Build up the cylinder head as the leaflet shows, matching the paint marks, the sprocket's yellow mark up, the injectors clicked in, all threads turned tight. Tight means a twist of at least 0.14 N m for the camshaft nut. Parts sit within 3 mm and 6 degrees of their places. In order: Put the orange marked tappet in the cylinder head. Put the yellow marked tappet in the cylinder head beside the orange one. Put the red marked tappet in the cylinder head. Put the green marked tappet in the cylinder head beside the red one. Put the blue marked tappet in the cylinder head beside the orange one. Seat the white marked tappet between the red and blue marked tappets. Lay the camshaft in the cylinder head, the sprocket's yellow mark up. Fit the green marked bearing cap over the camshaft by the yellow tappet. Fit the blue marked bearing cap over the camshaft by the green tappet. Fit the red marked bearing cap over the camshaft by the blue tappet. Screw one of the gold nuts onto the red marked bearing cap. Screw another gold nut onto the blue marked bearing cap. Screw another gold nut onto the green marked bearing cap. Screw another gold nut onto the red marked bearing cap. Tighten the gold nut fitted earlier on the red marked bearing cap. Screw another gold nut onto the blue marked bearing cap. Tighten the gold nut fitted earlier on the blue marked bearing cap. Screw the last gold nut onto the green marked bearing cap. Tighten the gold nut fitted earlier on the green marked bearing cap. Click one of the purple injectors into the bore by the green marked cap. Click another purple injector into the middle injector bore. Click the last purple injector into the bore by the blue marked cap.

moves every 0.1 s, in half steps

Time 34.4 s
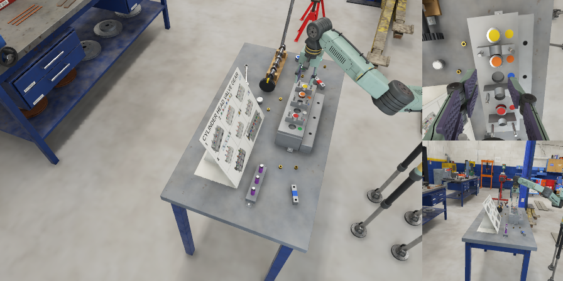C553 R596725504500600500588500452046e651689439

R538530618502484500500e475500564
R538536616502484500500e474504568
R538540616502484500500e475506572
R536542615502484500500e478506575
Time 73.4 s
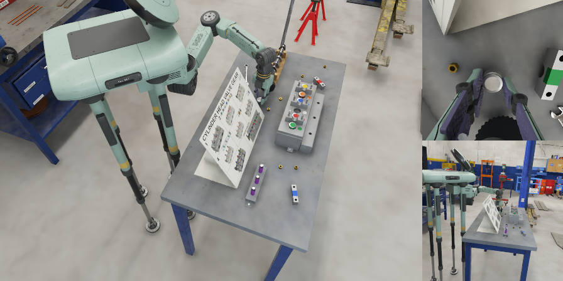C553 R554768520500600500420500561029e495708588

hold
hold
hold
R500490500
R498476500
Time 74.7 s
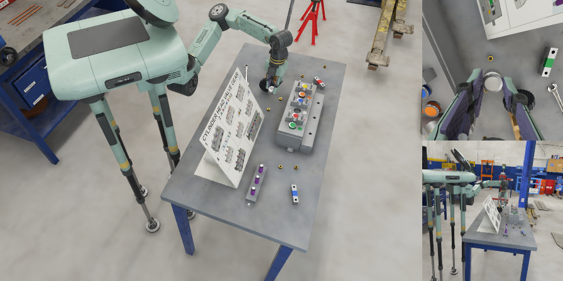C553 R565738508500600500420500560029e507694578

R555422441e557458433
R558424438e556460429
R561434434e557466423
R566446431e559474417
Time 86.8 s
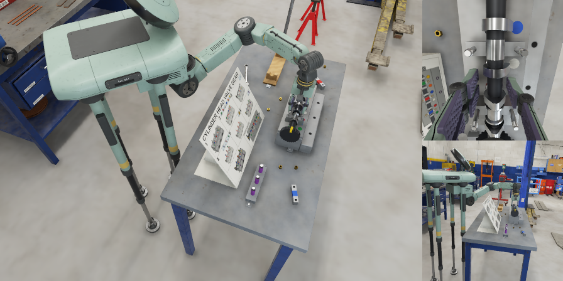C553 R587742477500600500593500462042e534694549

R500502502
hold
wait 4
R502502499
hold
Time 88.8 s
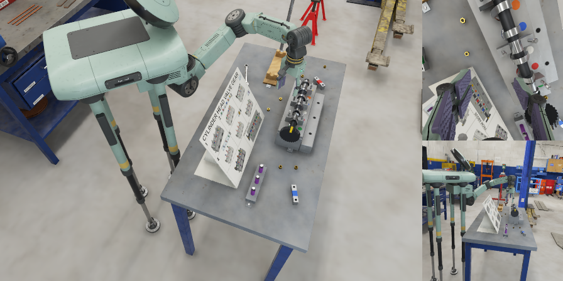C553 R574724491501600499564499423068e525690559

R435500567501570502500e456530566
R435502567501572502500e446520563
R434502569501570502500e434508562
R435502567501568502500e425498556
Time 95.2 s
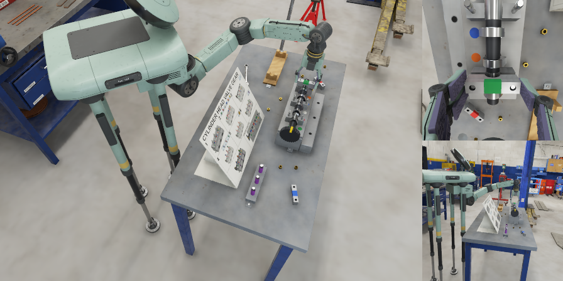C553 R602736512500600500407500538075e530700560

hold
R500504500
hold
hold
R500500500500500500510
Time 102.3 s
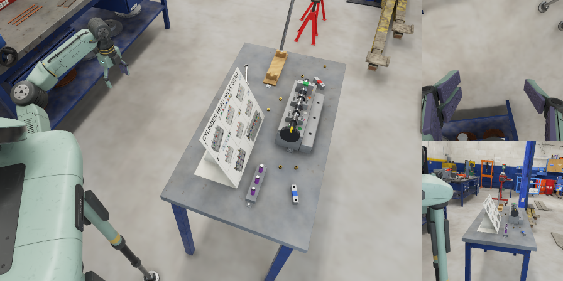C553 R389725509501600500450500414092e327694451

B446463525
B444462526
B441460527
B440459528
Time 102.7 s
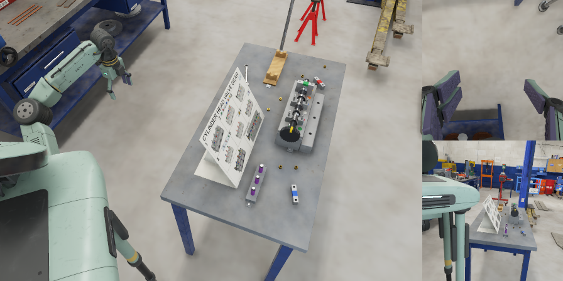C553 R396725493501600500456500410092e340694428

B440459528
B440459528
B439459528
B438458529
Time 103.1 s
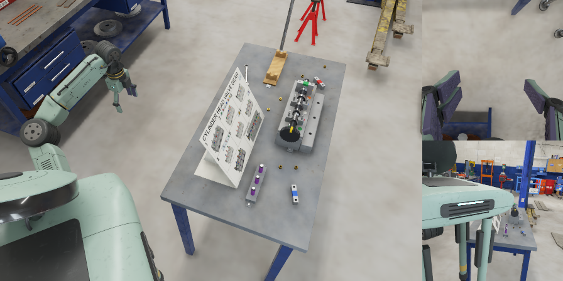C553 R406725472501600500464500407092e354694405

B438458529
B440459528
B442460527
B444461526
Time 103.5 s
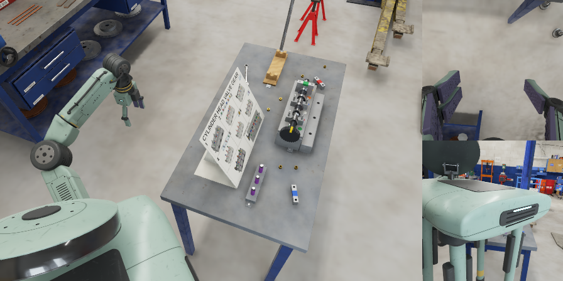C553 R417724454500600500472500404092e371694383

B445463525
B448465524
B451467523
B455469521
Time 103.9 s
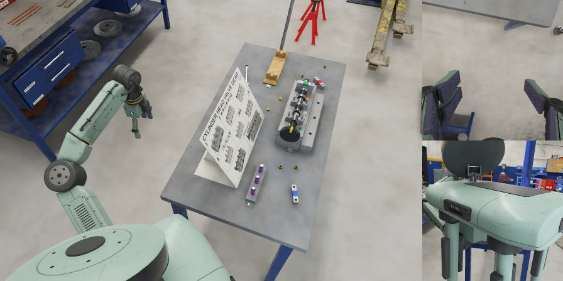C553 R428724439500600500479500402092e387694365

B458472519
B462475518
B467478516
B470480514
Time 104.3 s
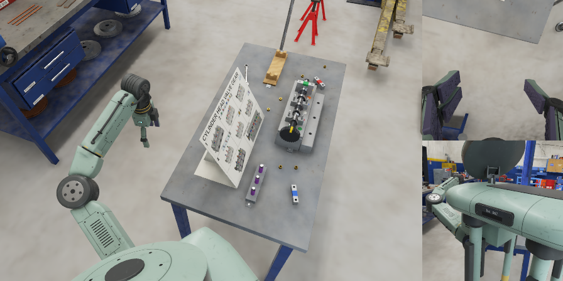C553 R436724429500600500485500401092e400694353

B475483511
B479487509
B485490507
B490493505
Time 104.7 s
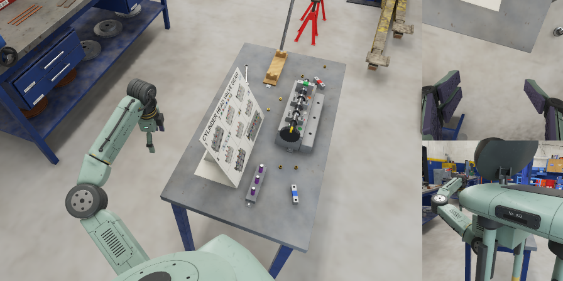C553 R442724424500600500488500401092e407694346

B495497503
B497499502
B496498505
B491495510
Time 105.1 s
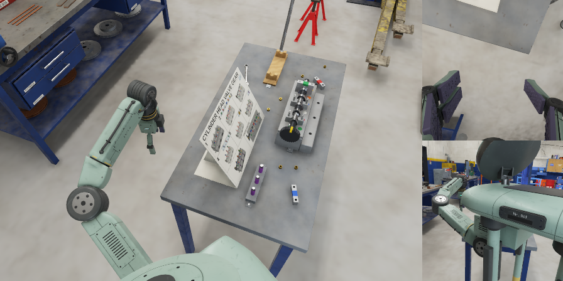C553 R442725423500600500488500401092e408694344

B486491515
B482489520
B478486525
B474484530
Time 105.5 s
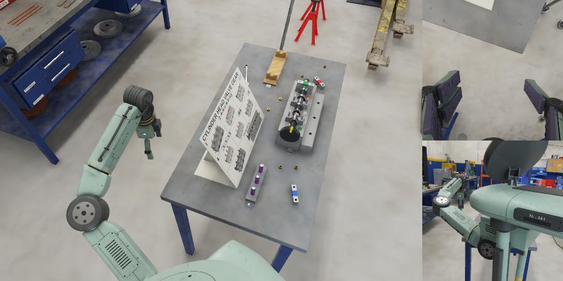C553 R439725416501600500494500400092e410694336

B470481534
B466478539
B462476544
B459474548
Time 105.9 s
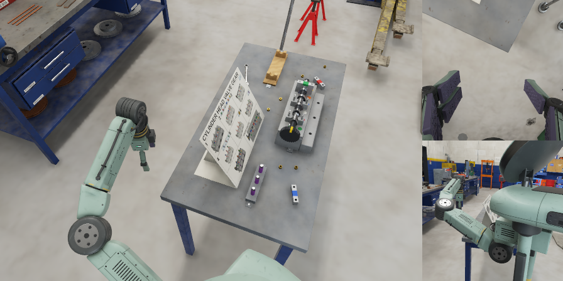C553 R436725403501600500506500400092e416694320

B455471552
B452469556
B450468558
B449466560
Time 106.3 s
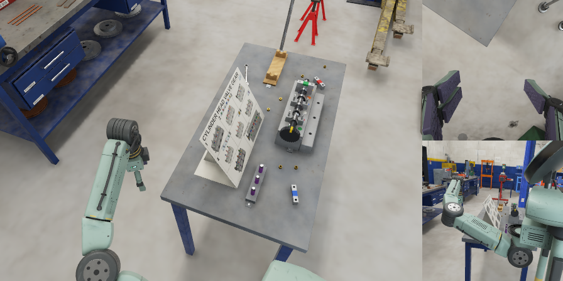C553 R433724382500600500522500402092e427694298

B446464564
B444463566
B442461568
B440459571
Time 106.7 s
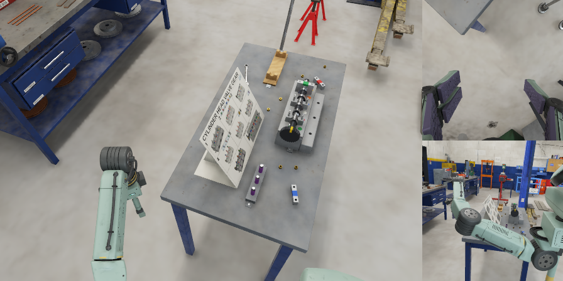C553 R434725358501600500541500409092e445694274

B440459571
B438458573
B437458574
B436457575
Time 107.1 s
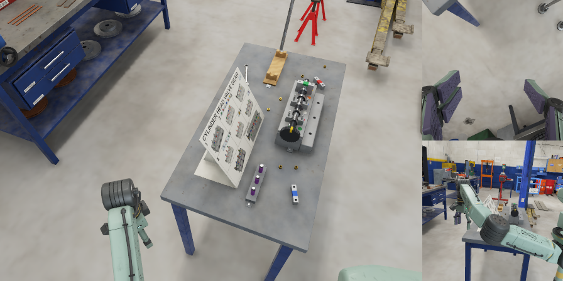C553 R440725336500600501557500418092e470694253

B436457575
B437457575
B438458573
B439459572
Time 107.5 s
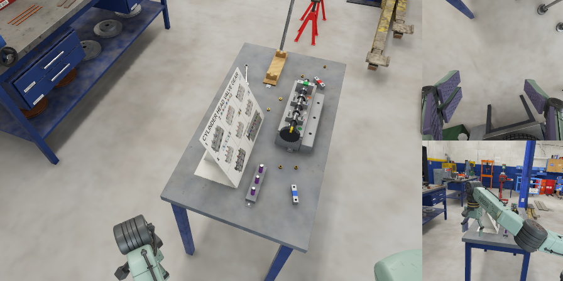C553 R454724308500600501575500434092e499694237

B440459571
B441460571
B444462567
B446464563
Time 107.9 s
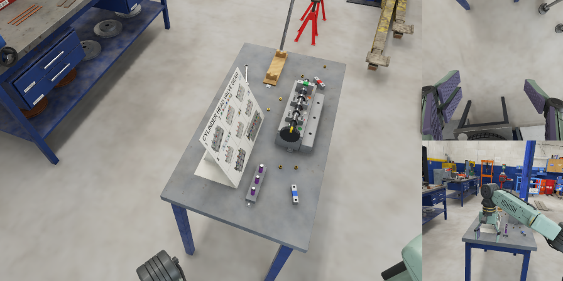C553 R470724289500600501588500452092e530694228

B447466561
B450468558
B453469556
B455470553
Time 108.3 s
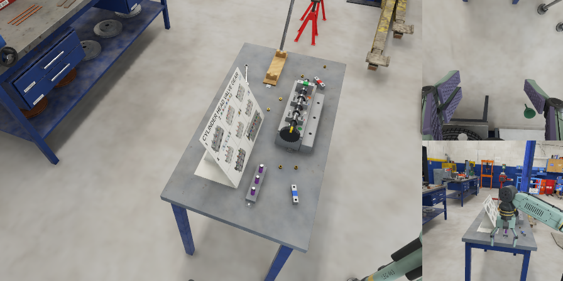C553 R487725274500600501595500468092e557694226

B459473548
B461476545
B465478540
B469481535
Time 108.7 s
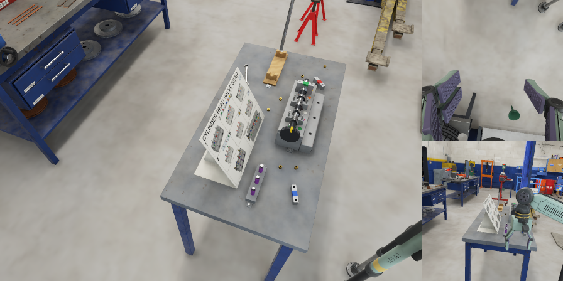C553 R502724267500600501598500481092e577694227

B473483532
B477486527
B481489522
B485491516
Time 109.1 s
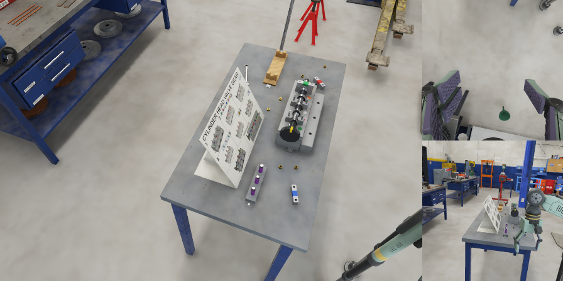C553 R511724262500600500599500489092e589694229

B490494512
B494496507
B498498501
B497498494
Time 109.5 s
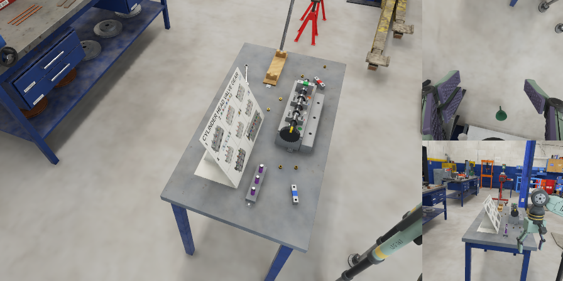C553 R514724261500600501600500492092e593694230

B495495486
B491491477
B487488468
B484485461
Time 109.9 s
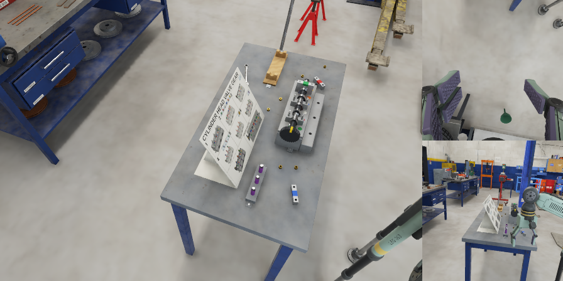C553 R510725278500600501599500485092e587694242

B481482454
B478480447
B475477440
B473475434
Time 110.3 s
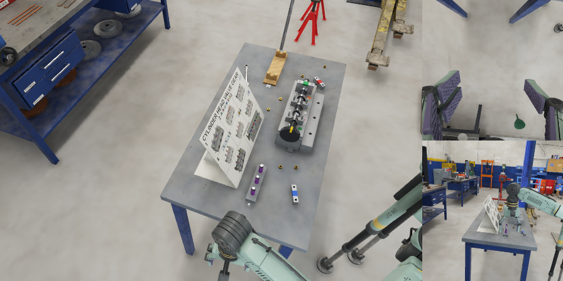C553 R507725312500600501596500473092e577694271

B471474429
B470473426
B469472424
B467471420
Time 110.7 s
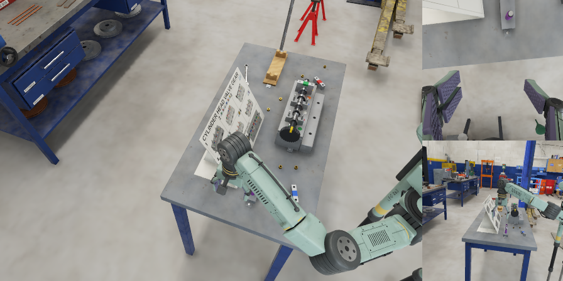C553 R511725369500600500588500453092e571694315

B466471419
B466470419
B467470419
B468471422
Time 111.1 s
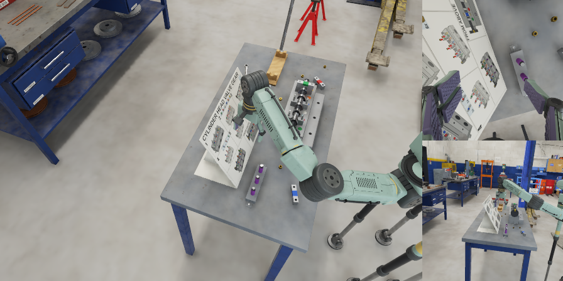C553 R533725438500600500572500431092e575694364

B468472423
B469473424
B471474429
B473476435
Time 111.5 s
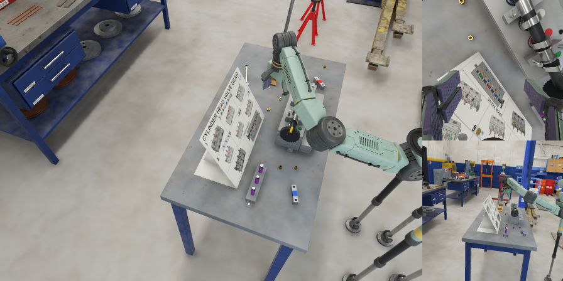C553 R565724489500600500555500416092e589694407

B475477440
B479480446
B481482452
B484485460
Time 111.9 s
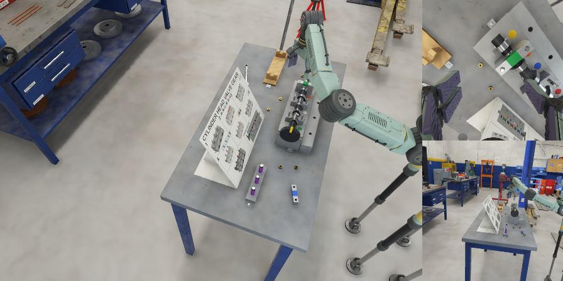C553 R595725521500600500541500409092e606694436

B487487468
B491491476
B494494485
B497497493
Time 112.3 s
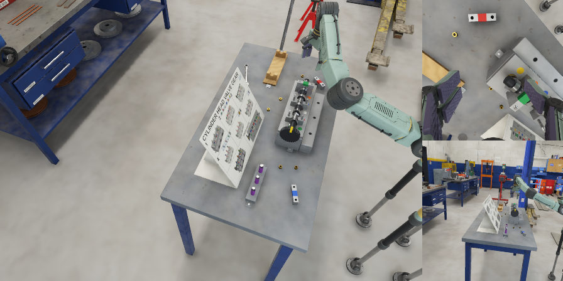C553 R610725533500600500534500406092e615694449

hold
hold
R494500474500502500500
R488500446500504500500
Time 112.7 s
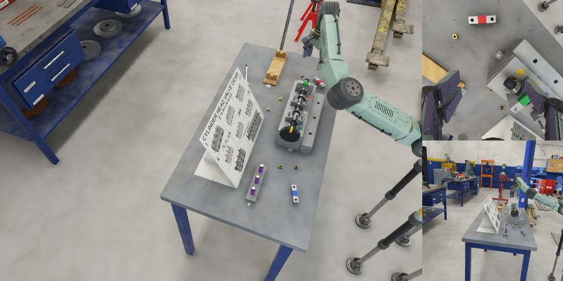C553 R611725532500600500533500405092e615694447

R481500415500506500500e477504416
R476500394500508500500e477504398
R475498381500510500500e485498381
R475500379498510500500e498486378
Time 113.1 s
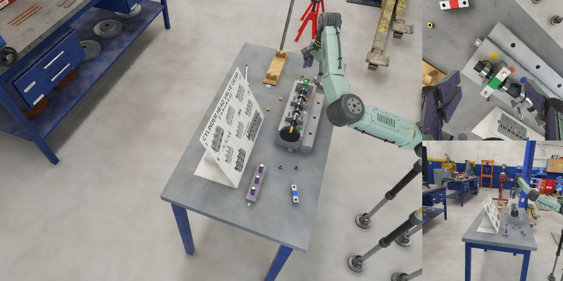C553 R607725514499600501528501404092e610695426

R475500381498510500500e505492384
R475500381499510498500e507508391
R473500379499510498500e521498386
R473500379498510500500e533488389
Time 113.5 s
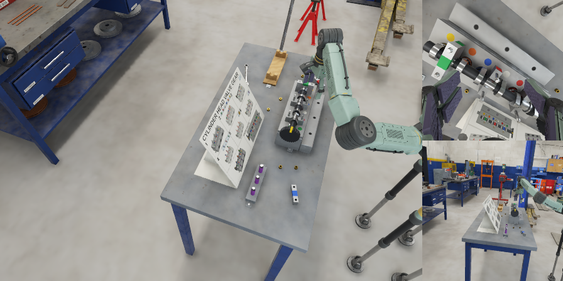C553 R601725485500600501520501402092e613694401

R475498379498510500500e533502395
R477500381499510498500e540502402
R473502381498508500500e550496403
R473500379498508500500e552500410
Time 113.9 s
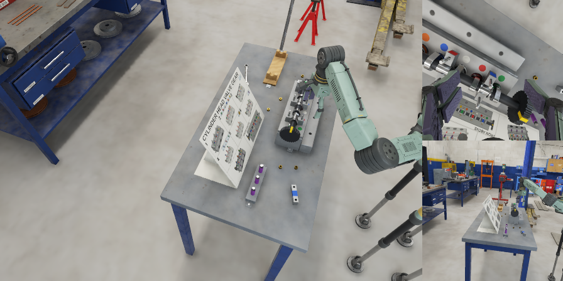C553 R596725459500600501513501401092e622694378

R475500381498510500500e561494418
R473500379498510500500e562500422
R475498379498510500500e566492431
R475500381498510500500e564496437
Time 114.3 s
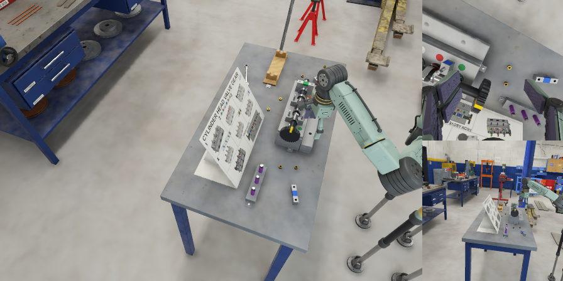C553 R592725437500600501506501400092e636694361

R474508383498510500500e556510445
R474516383500508500500e559506450
R476530385500508500500e558508454
R478544394498508500500e545526459
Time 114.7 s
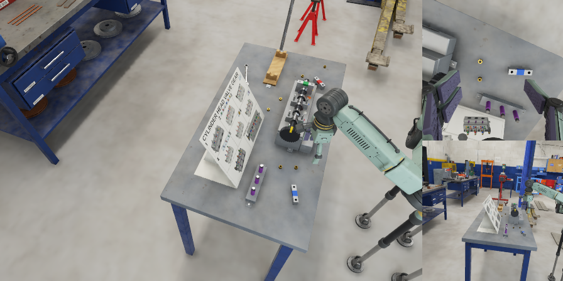C553 R586728408500600501499501400092e649695350

R478564402498508500500e537534464
R480578411498508501500e540522468
R484586422498506501500e536528471
R486590431500506502500e527542473
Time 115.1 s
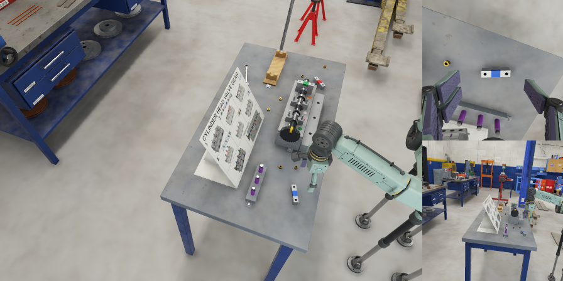C553 R582744389500600500493500400092e657702343

R490574455500504500500e517538481
R494554474
R498528491
hold
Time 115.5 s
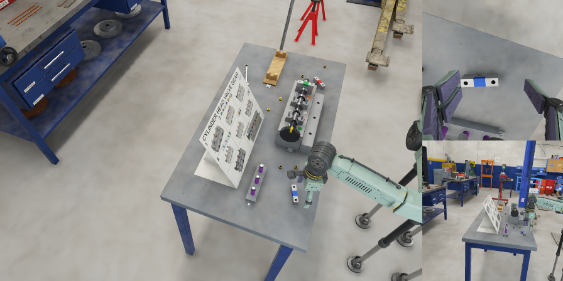C553 R580756382501600500491500400092e659709340

R500500500
hold
R497502503
R488514518500498500500
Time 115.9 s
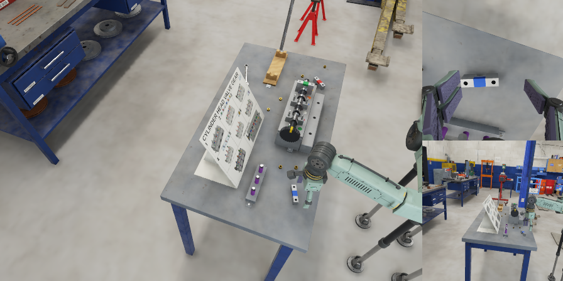C553 R580757383500600500492500400092e659709340

R479530530500494500500
R476542533500494500500
R481544526500496502500e477514509
R490544514e489514504
